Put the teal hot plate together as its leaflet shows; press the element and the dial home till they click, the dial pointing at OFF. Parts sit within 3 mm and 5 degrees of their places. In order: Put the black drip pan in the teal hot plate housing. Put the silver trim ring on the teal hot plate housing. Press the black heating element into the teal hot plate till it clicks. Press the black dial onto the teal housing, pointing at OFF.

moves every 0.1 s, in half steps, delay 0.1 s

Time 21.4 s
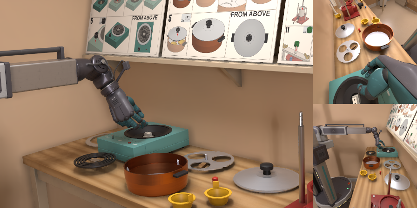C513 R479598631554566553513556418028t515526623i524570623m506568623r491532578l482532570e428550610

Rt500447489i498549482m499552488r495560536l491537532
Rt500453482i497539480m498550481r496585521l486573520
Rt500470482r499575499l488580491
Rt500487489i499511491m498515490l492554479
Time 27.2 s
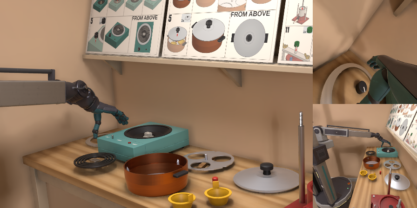C513 R443621694511599511570484570093t515480616i521614613m504616616r488616613l471612591e408572646

R496514497
R498518498
R498518498
R498516500
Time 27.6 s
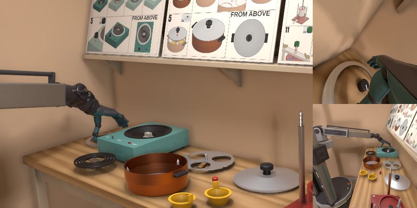C513 R443625694511599511570484570093t515480616i521614613m504616616r488616613l471612591e408574645

R498514502
hold
hold
R498502500i501499501m500493505r498503499
Ri502501501m500489505
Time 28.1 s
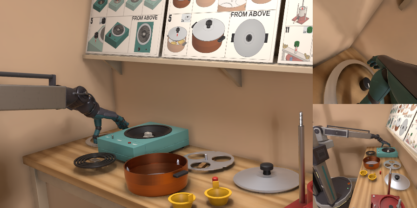C513 R443627694511599511570485570093t515480616i521614613m504616616r488616613l471612591e408576645

Rm500488505
Ri501504499m500490503r499503499
Ri500506496r500503499
Rr500503499
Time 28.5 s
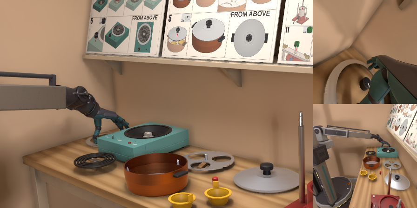C513 R443627694511599510570485570093t515480616i523616613m504603622r486620612l471612591e408576645

hold
hold
hold
R496502499500500500500
R494504497498500502500
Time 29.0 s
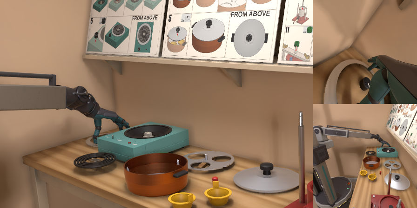C513 R443627694511599510570485570093t515480616i523621610m504600623r486623611l471612591e408576645

R491504493497500504500
R489506490497500504500
R493510495493500509500
R498516500486500512500
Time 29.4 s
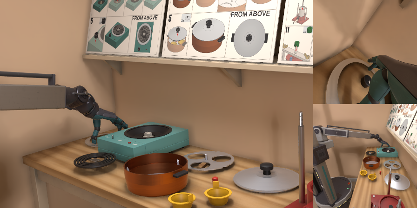C513 R442627692508599508570488570093t515480616i523621610m504600623r486623611l471612591e408576645

R500512502491500509500t500499500
hold
R498508502
hold
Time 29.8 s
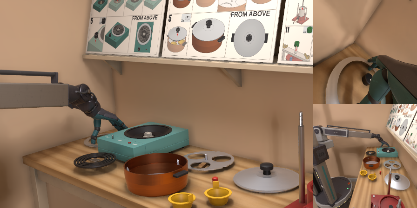C513 R441628692503600503571496571093t515479616i523621610m504601623r486623611l471612591e410575647

Rm500508499
Rm500519495
Rm501519495
Rm501518493
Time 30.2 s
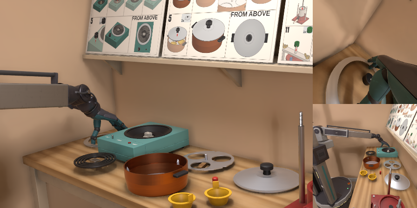C513 R441629692503600503571496570093t514480616i523621610m504607622r486623611l471612591e410575647

Rm501518493
Rm501518493
Rm500518493
Rm498518493
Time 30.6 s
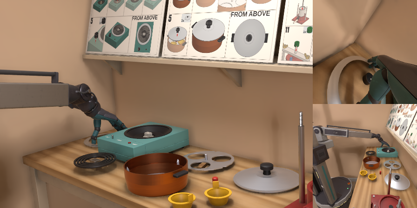C513 R441629692501600501571498570093t514482617i523621610m505610621r486623611l471612591e410575648

hold
hold
R500498500512500488500
R498492498522500477500
R494490497526500474500
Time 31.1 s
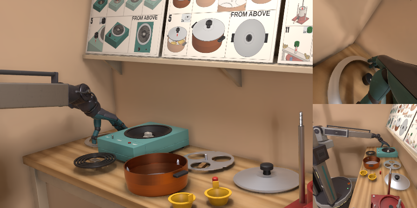C513 R441628692504600504571494570093t514483618i523621610m504611621r486623611l471612591e409575646

R494492497526500474500
R495492495526498474500
R494492497524498475500
R496490501
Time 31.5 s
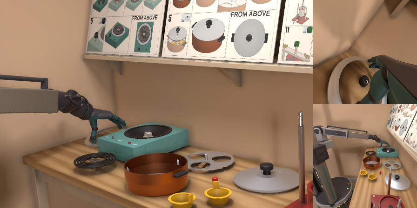C513 R441624691521596520568471567093t514484618i523621610m504611621r486623611l471612591e402579638

R501482504503500496500
R505470507491500509500m500510497
R505460507483500518500m500511496
R505450509479500521500m500513495
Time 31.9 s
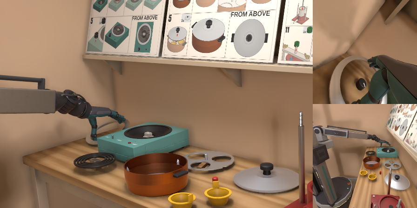C513 R441620691522595522567469567093t514488620i523621610m504616619r486623611l471612591e401576638

R503446507479500521500m500517491
R501452504481500519500m500518491
R501462504483498518500m499518491
R501478504488498510500
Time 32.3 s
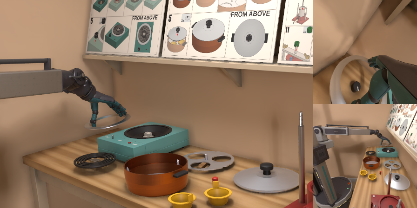C513 R441610692507599507571490570093t514490620i523621610m505618619r486623611l471612591e408560645

hold
hold
hold
R515492484500504500500
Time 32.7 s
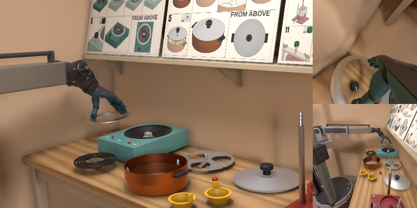C513 R441607692502600502570497571093t514492621i523621610m504620619r486623610l471612591e410556647

R533486467502506500500
R545482452502506500500
R555482443500508502500
R559484442500510502500
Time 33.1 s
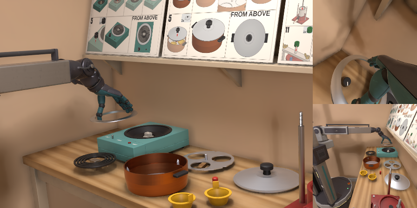C513 R449604684502600503573497568093t514492621i523621610m504620619r486623610l471612591e415554641

R561488442500510500500
R559492442500510500500
R559496442500508502500
R559504442500508502500
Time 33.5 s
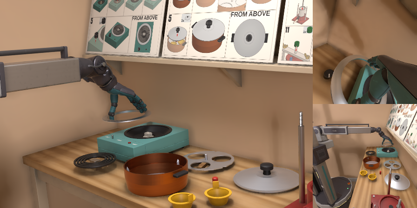C513 R463602671501600503578497562093t514492621i523621610m504620619r486623610l471612591e426552631

R559512440500510500500
R553518445500510500500
R550520451500508500500
R540520459500506500500
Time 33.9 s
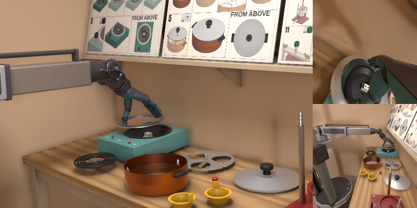C513 R476605658500600503582498557093t514492621i523621610m504620619r486623610l471612591e436554621

R531518468500506500500
R516510484
hold
hold
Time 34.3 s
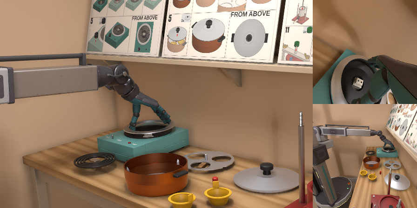C513 R482609653499600504584498554093t514492621i523621610m504620619r486623610l471612591e442557616

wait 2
R498498500500500500500
R496500501
R494504501
R492508503
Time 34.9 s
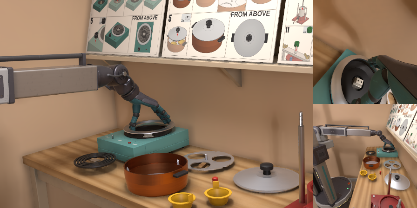C513 R481609653499600504584498554093t514492621i523621610m504620619r486623610l471612591e442557616

R492510503
R493510503500500502500
R496510501
R496510501
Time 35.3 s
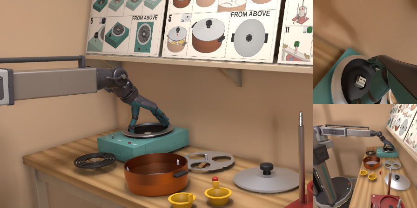C513 R480611653499600504584499554093t514492621i523621610m504620619r486623610l471612591e441559616

R496506501
R498502502
hold
hold
R500500502t501491497i498481509m500484503r502482509l500497503
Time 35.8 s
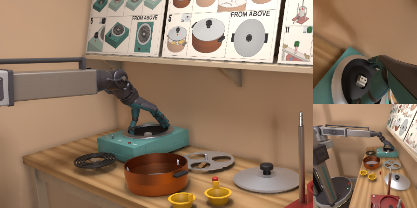C513 R480612653499600504584499554093t514492621i523621610m504620619r486623610l471612591e441560616

Rt501494499l500494505
R502500502t501499502m500486503l500491507
R500500502t501505502m500493501l500492506
Rt501518503i500489503m500492502
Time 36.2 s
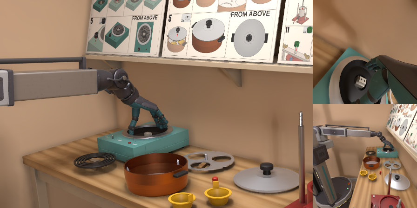C513 R481612653499600504584498554093t514488621i521603619m504605622r488611617l471604597e442560616

R498500502t502537500i499478504m500486502r500494502
R498496502t502540498i499477504m500487502
R498490502t500485498i500509498m500505499r500494502
R492474497t499471499m500511498r500499501
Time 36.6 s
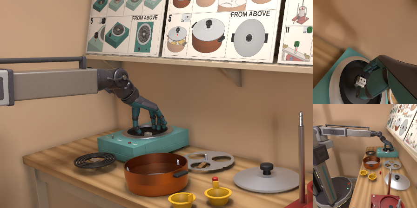C513 R481612653499600504584499554047t516525622i520582623m504592625r488605619l471601599e442559616

R485460492i501518496
R479456491
R479464491
R487480494r500501499
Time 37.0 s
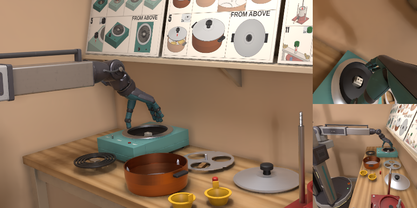C513 R478604652499600504584499554093t515492622i521602619m504603622r488605620l471601599e439553614

R494492499r500502499
Rr500500499
Rr500499500
hold
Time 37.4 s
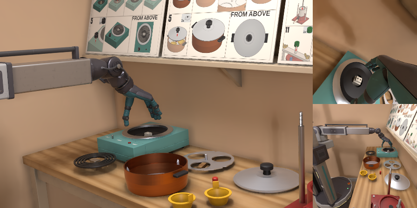C513 R477602651499600504584499554093t515491622i521602619m504603622r488606619l471601599e438551613

hold
Rm500500501
Ri498501500m500488501r500493502l500499501
Rt500499500i496501499m500464495r500467501l501484506
Ri495501499m501442476r501444487l505457503
Rm502448466r503439466l509439483
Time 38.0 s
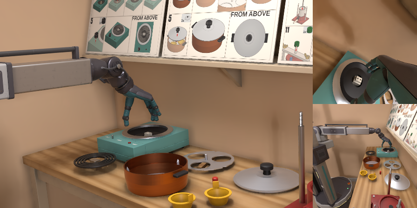C513 R477602651498600504584499554086t515491622i518603619m504580622r488585622l472592603e438551613

Rt500499500i498500500m502471473r504459460l509450468
Rm501489484r502483474l506473470
Rm500496493r501496490l503493486
Rr500499497
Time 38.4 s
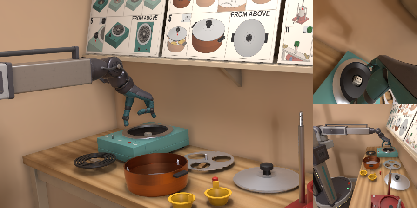C513 R477602651498600504584499554066t515490622i516604618m506538590r491533584l481533575e438551613

R489496494507500497500t500504500i500497501m500499498r500499495l501499496
R475492478517498494500t500505500i500496501r500499495
R461486462527498492500t500505500i500496501
R454484453534496491500t500503500
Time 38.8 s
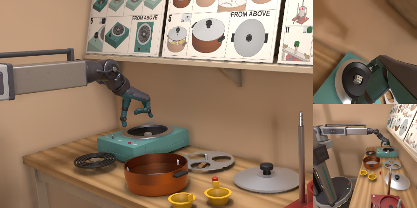C513 R474601648501599512583492555059t515494622i516600619m506537587r491532579l482532571e435552609

R443486445533496493500
R433488435529496492500
R428492429519494495500
R424498426507494497500
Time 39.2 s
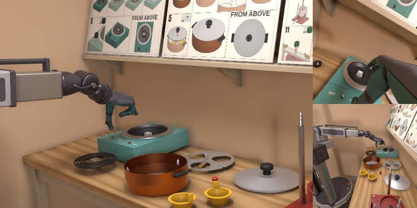C513 R461598636507594535581474553057t515496622i516599620m506537587r491532579l482532570e421556587

R423508430494494499500i500503499
R425522432483492504500t500510501i500495502m500499498r500499498l501500499
R434536444473492506500t499500500i500503499m501500500r500500499l500501500
R448546456467492507500t500498500i500499501m501500500
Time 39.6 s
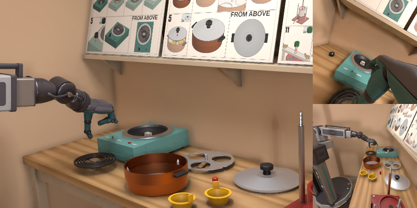C513 R445601620505595530578478559052t515500623i516598620m506536586r491531578l482532570e406556571

R458550468464494509500m500500501
R465548475466494509500i500498501
R475538480471496508500l501500501
R478532483477496505500
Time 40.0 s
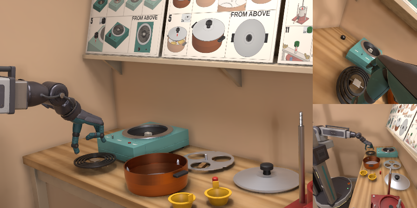C513 R437611612499600507576496565056t515496622i516598620m506536587r491532578l481533570e400558570

R485522490483498504500
R492510497
hold
hold
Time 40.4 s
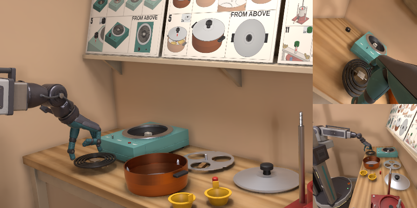C513 R434615609497600497575504566056t515496622i516598620m506536587r491532578l482532570e399559572

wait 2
R496510501
R494520501
R496524501
R496524501
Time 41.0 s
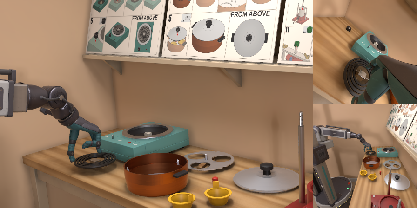C513 R434617609497600497575505566056t515496622i516598620m506536587r491532578l482532570e399561573

R498522500
R498520500
hold
hold
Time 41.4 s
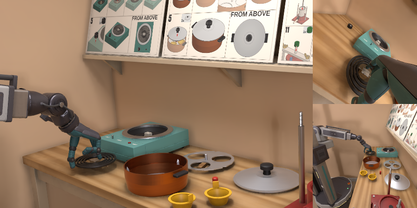C513 R433622609497600497575505566056t515496622i516598620m506536587r491532578l482532570e399565572

R500500502
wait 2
R498500502
Rt500502500i500497501
R498502502t500506500i499494502
Rt500509500i499491502
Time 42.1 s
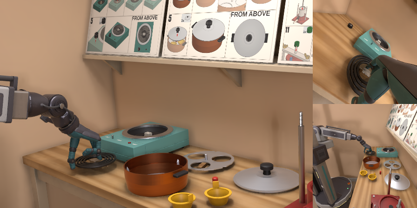C513 R433623609497600497575504566055t515497622i516597621m506536587r491532578l482532570e399565573

R498502502t500511500i500501500
R498502500t500505500i500499500
Rt500507501i500490502m500500498r500499498l501500499
R500502502t501514500i501478502m500498496r500499496l501499496
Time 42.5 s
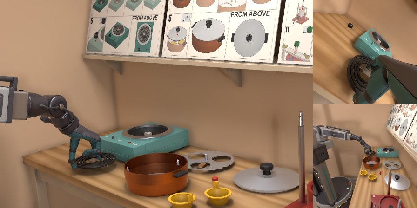C513 R433623609497600497575504566048t515503622i515596621m506536587r491532578l482532570e399566572

Rt501521499i502473502m500498496l502499496
Rt501522499m500498496r500499496l502499496
Rt500524498m500498496r500499496l502500496
Ri501477501m500498496r500499496l501499496
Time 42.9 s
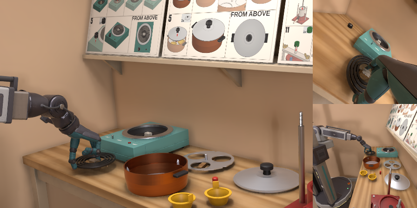C513 R433623609497600497575504566046t515502622i516592622m506534582r491531575l483531565e399566573

Rt501524498m501499496r500499496l501499496
Rm501499496r500499496l500499496
R498490502m501499496r500499496
R498470502m500499496r500499496l500500498
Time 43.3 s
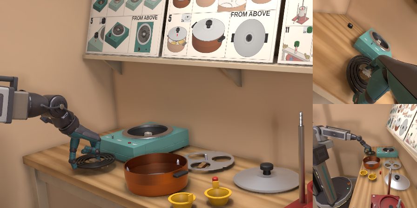C513 R433623609497600497575504566045t515502622i516592622m507532577r492529570l483530560e399566573

R500448502m500499496r500499496l501501498
R500434500
R498436502m500500497r500500496l500501499
R498448502
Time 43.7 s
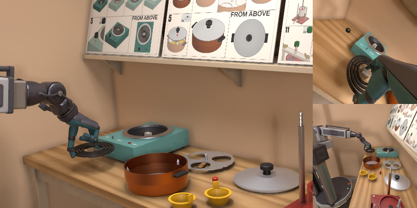C513 R433612609497600497575505566044t515502622i516592622m507531573r492528567l484531557e399558572

R500466502
R500484502t502524499m500501498r500500497
hold
hold
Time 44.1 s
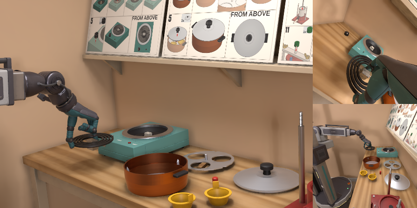C513 R433606609497600497575505566045t515502622i516591622m507532571r492528565l483531556e399552572

R519486523
R542472545
R558466557500500498500
R566464562
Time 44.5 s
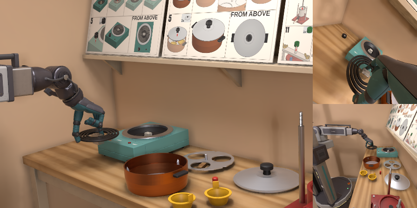C513 R439602615497600497575505566045t515502622i516591622m507532570r492528564l483531556e403550577

R569468567500498498500
R571474569
R571486567501500496500
R571498567
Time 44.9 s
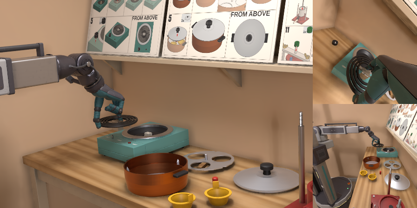C513 R455596630497600496574505567045t515502622i516591622m507532570r492528564l483531556e418545591

R569510567
R569518567
R560522557
R550524548501500496500
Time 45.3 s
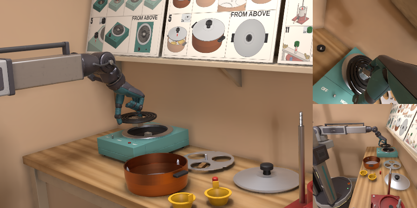C513 R471599644498600496575504566045t515502622i516591622m507532570r492528564l483531556e433546606

R530532531
R512536514
R501524504
hold
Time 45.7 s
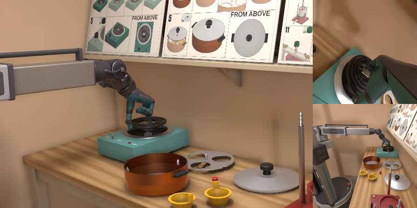C513 R477606649499600496575504567045t515502622i516591622m507532570r492528564l483531556e441552613

Rt503525498i500478501
hold
hold
hold
